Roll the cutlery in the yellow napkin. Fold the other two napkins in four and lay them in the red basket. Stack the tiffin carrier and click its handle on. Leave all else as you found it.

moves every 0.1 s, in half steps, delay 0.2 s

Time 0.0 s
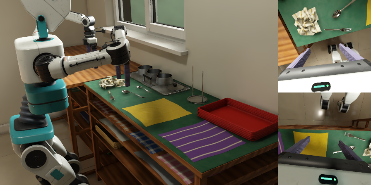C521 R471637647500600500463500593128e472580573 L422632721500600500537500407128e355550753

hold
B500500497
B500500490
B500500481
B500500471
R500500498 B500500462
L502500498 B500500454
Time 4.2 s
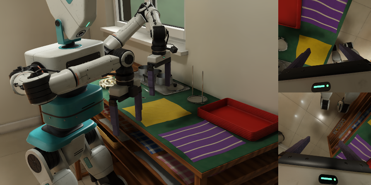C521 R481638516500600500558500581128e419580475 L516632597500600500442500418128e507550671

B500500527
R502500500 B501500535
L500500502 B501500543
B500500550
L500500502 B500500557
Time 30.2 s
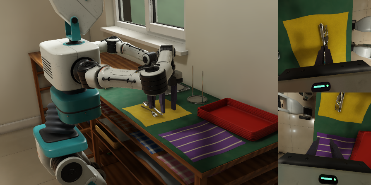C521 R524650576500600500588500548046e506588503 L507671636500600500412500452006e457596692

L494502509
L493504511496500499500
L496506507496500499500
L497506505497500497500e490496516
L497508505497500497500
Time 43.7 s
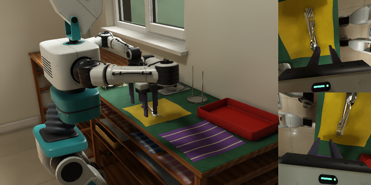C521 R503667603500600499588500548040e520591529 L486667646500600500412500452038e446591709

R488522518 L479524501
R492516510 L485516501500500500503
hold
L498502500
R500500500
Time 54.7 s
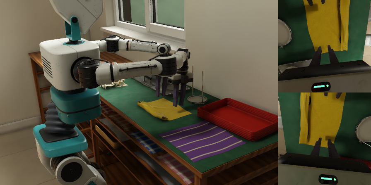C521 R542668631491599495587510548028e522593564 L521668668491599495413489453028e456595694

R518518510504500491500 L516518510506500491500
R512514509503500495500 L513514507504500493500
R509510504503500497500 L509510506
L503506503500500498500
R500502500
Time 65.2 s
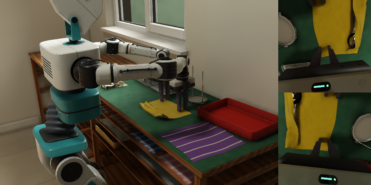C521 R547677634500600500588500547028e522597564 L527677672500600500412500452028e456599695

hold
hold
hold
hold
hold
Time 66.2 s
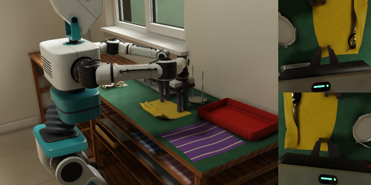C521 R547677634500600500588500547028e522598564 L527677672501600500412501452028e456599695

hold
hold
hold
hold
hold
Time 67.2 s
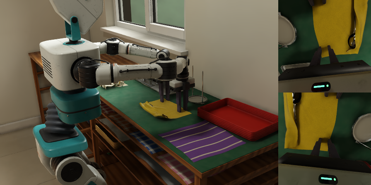C521 R547677634500600500588500547028e522598564 L527677672501600500412501452028e456599695

R500504500 L500504500
L500508500
R500504500 L500510500
R500506500
hold
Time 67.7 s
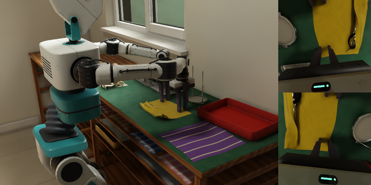C521 R547677634500600500588500547028e522598564 L527677672501600500412501452028e456599695

R498508500500498500493 L498510500500500500493
R496508499 L496510499
R495508497500500500490 L495510497500500502490
R493506496 L493510496
R493508496500500502490 L493510496500500500491
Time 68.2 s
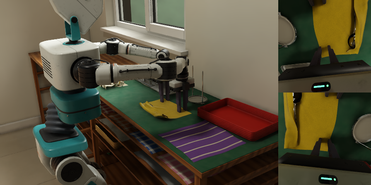C521 R547677634501600501588499548028e522598564 L527677671501600500412501452026e456599695

R497508497500500502491 L493510496500500500491
R495508497 L492508498500500502497
R495508495500500500497 L493510496
R493508494 L494510499500500500495
R493508494500500502495 L493508496
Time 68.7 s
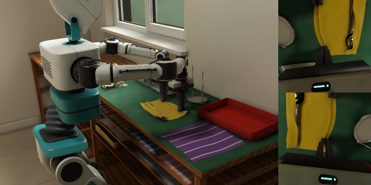C521 R545677633500600501588499548004e522598563 L526677671501600500412501452003e455599696

L493508496
hold
L494510499
hold
R497510497
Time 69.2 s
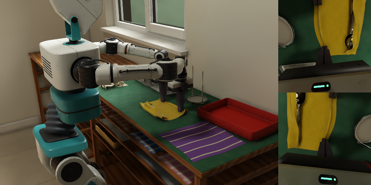C521 R545677633501600501588499548002e522598562 L525677670502600500412502452002e455599697

hold
hold
hold
hold
hold
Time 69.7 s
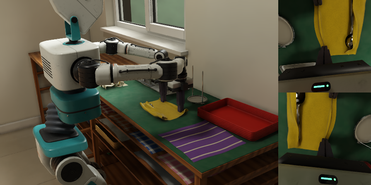C521 R545677633501600501588499548002e522598562 L525677670502600500412502452002e455599697

R495502495498500500500 L492502498
R491492494 L491494496
R491478494500502498500 L489480495502500500500
R492468492501502496500 L487468495502502498500
R486464491501500494500 L485464495503502495500
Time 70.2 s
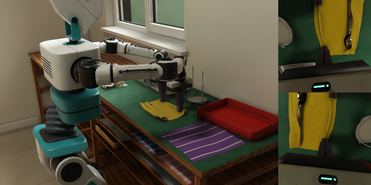C521 R544676632501600501588499548002e522597561 L524676670501600500412501452002e454599698

R482464490504500493500 L483466494504500493500
R480466489504500493500 L480468489504500493500
R478468487504500493500 L478472489505500495500
R476470486504500493500 L478476489506500493500
R475474484504500493500 L476478486504500493500
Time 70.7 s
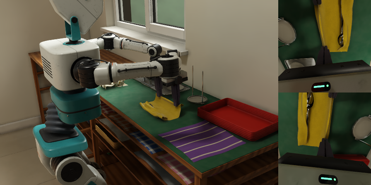C521 R539666630508600504588491547002e523592554 L519667667507600504412508453002e451593703

R471478483504500493500 L472480486504500493500e486480515
R471480483504500493500 L471482485503500495500e487478513
R469482483503500495500 L469486485503500495500
R467484482503500495500 L469488485503500495500
R466486480502500492500 L469490485505500495500
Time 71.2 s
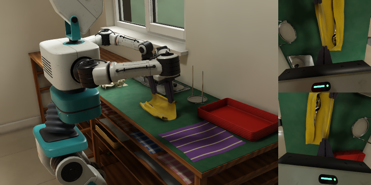C521 R531659625515598508587483547002e522588546 L512661663515599508413517453002e447588708

R466490480502500492500 L469492483505500495500
R466498480503500495500 L469498483504500493500
R468504480503500495500 L469504485504500493500
R467510482504500493500 L469510485504500493500
R467514482504500493500 L469514485506498493500
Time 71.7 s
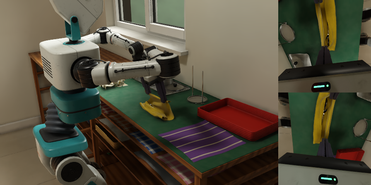C521 R522657620522597512585475546002e522586539 L503659659522597511415524454002e444585710

R467520482504500493500 L469518483505500495500
R469522481504500493500e499504494 L471520483503500495500e503500495
R473524484504500493500 L474522486504500493500
R474524486504500493500 L476522488504500493500
R474530486504500493500 L478526489504500493500
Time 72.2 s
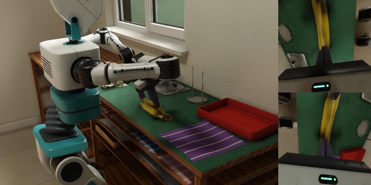C521 R513662615529594516583467545002e521588536 L495663654528595515417532455002e444586710

R478532487504500493500 L480528489506500493500
R478534487501500494500 L480530489505500495500
R482534490501500496500 L481532492503500497500
R487532493501500496500 L487530495501500496500
R489528493 L489524495
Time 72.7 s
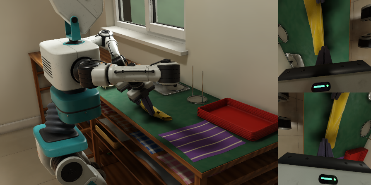C521 R507670612535592519581460544002e521593536 L489671651534592519419539456002e446589708

R493520494500500498500 L493518496502500498500
R497514497 L495512497
L496506499
R500502500 L500502502
hold
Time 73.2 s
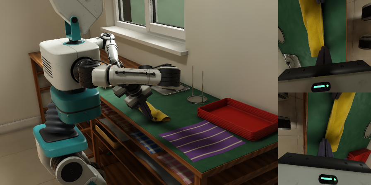C521 R505676611537591519580458544002e522598538 L487676650536591520420541457002e448593707

hold
R500496500502500500510 L500496502500498500510
R500490500502500500508 L500492502500498498508
R498488500 L500490502
R498490498500500498516 L500490500502500500516
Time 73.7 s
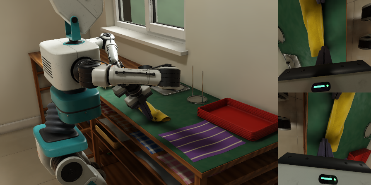C521 R504676611536591520580458543002e522598537 L487676650536591520420541456002e447593707

R496492499500500500500 L497490497
R497492497500500502500 L495492497500500502500
L497496497
hold
hold
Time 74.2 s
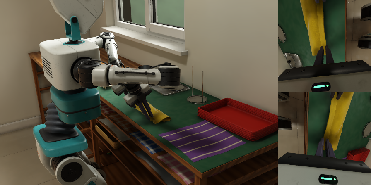C521 R504673610536591520580459543017e522596536 L486673650536591520420541456016e448592707

hold
hold
hold
R500492500497500503504 L498490498497500503504
R500482502495500505512 L498480498497500505512
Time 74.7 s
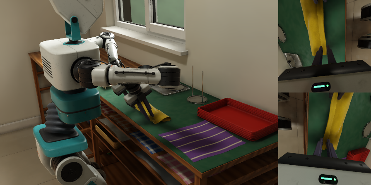C521 R504673610536591520580459543018e521596536 L486673649536591520420541456018e448592707

R500476502494500507500 L498474498496500507500
R502474502493500511516e498472498 L499474496494500509520
R507478504493500513500e498474500 L502478498493500511500e490482510
R513484507493500513508 L508484502493500513508e492482508
R516488510493500513500 L516488504493500515500
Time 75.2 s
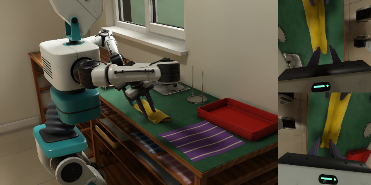C521 R504668611530594516583467545037e521592536 L486668649530594516418534455038e446589708

R520492513493500515508 L519492506493500515507
R523494515493500515500 L523494509493500513500
R526494514493500513507 L526494512491500512508
R524496514493500513500 L526498512491500512500
R524498514493500513508 L524500512493500513507
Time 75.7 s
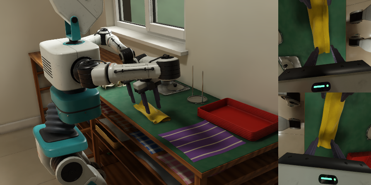C521 R509665614517598509586481547060e521589537 L491665650517598509414519453060e445587710

R522504511493500513500 L523502509495500513500
R519508508493500511504 L521506507493500511505
R517508508493500511500 L517510506494500509500
R513508507496500509503 L515510505494500509500
R509508506499500506500 L511508505496500507500
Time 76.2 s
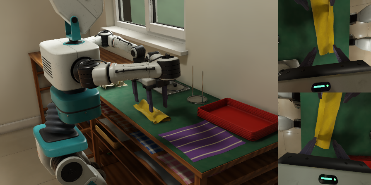C521 R515666617504600502588495548072e522589541 L497665653505600502413505452073e446590709

R507506504499500504500 L507504504499500504500
L502502500
L500502500500500500503
hold
L500500500
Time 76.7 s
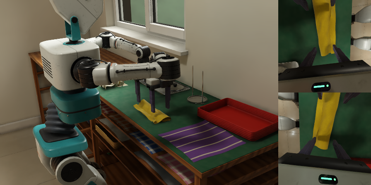C521 R517667618499600500588501548075e522591544 L499667654500600500412500452073e447592708

hold
hold
hold
R502504502498500500495 L504502499500500500493
R502506502498500500485 L506506499500500500482
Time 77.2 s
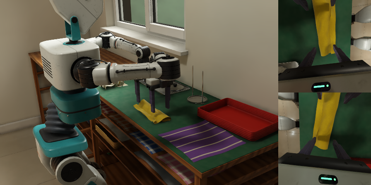C521 R517667618500600500588500548075e522591544 L499667654500600500412500452076e447592708

R502510500 L506510499
R502512500 L506512499
R502514500 L504514501
R502516500 L502516500
R500516500 L500516500
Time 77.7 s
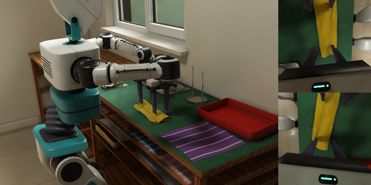C521 R518669618500600499588501548060e523591545 L501669654500600500412500452058e448593707

R500516500 L500516500
R500518500 L500516500
R500518500 L500516500
R500514500 L500516500
R500512500 L500514500
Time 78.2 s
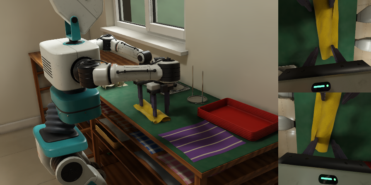C521 R518674618500600499588501548060e523594545 L501674654500600500412500452058e448595706

R500510500 L500510500
R500506500 L500506500
R500504500
hold
hold
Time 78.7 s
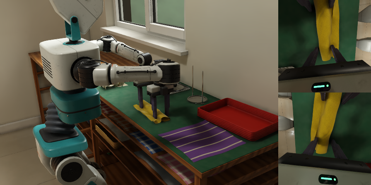C521 R518677618500600499588501548060e523595545 L501676654500600500412500452058e448597706

hold
hold
R500500500500500500497 L500500500500500500497
hold
R500500500500500500496
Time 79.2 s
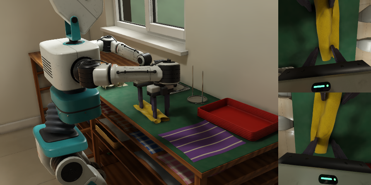C521 R518677618500600499588501548060e523595545 L501676654500600500412500452058e448597706

R500500500500500500497
hold
R500500500500500500497 L500502500500500500497
hold
R500500500500500498497 L500500500500500500497
